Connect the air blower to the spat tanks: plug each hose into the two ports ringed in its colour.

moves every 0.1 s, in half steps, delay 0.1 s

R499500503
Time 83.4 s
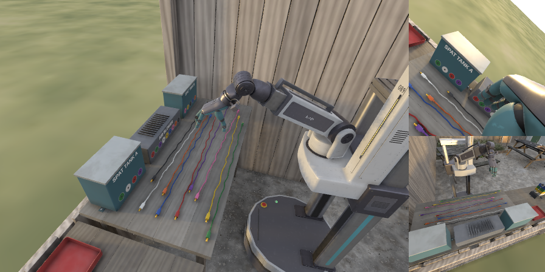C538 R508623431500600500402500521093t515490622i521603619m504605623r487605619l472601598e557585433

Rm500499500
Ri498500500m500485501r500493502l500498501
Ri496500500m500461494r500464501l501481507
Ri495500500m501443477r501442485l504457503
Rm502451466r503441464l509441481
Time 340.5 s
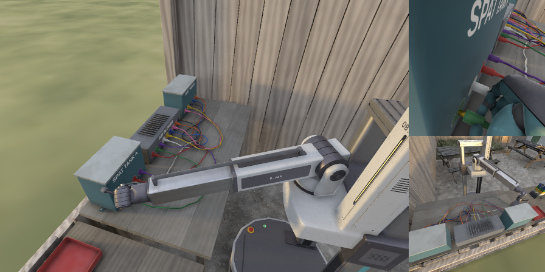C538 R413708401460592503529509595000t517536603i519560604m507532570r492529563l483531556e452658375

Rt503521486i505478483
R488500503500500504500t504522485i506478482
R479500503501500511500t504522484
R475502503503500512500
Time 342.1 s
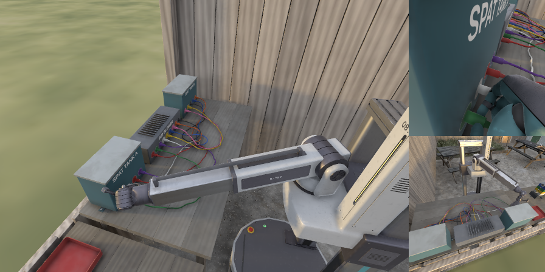C538 R410708402453588505529510595000t516537603i519560603m507532570r492529564l483531556e453660375

Rt502511493i502488493
R496500502t500499500i500501500r500500501l499500500
R499498503r500500501l499500500
R501498502r500500499l501500500
R503496501t501499500i500499500r500500499l501500500
R504492500t501498500i500501500
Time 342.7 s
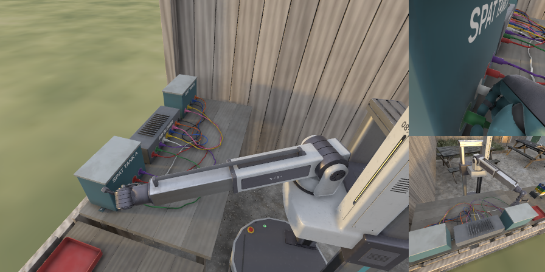C538 R410707402453588505529510595000t515535604i518563604m507532570r492529564l482531556e453659375

R513482498t500494501i499504500m500500502r500500501l500500502
R522470496t500490500i498509500m500501508r500500503l500500508
R538454491t500489502i498511501m500502507r499501510l501499508
R550438485t501491502i499508501m500502509l500500505
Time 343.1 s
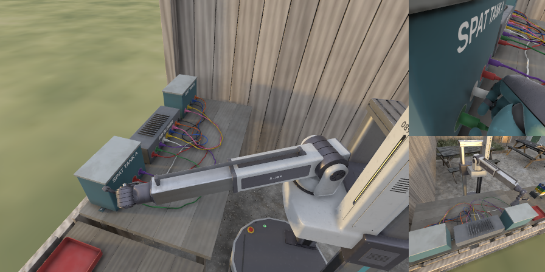C538 R412705401453588505529510595003t516531604i518566604m507532572r492529565l482531557e456656374

R566426480t501495500m499503508r500501504l501500505
R578418478i500501500m499502507r500501503l500500504
R578422478m500502505r500501503l500502506
R570432480r500501503
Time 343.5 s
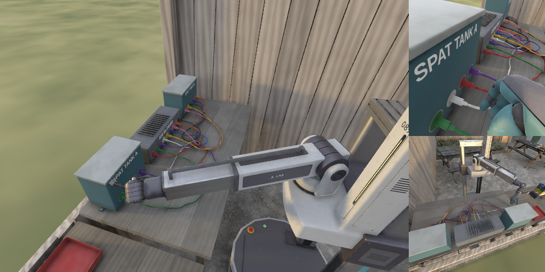C538 R426689397453588505528510595020t517521605i517575605m506536584r492530575l483530566e469643371

R555446485
R541460489
R524476495
Rl500500501
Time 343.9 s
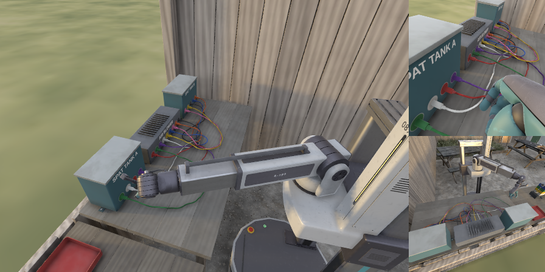C538 R438677393453588505528510595020t517521605i517575605m507536586r492531578l482532570e481633368

hold
hold
hold
hold
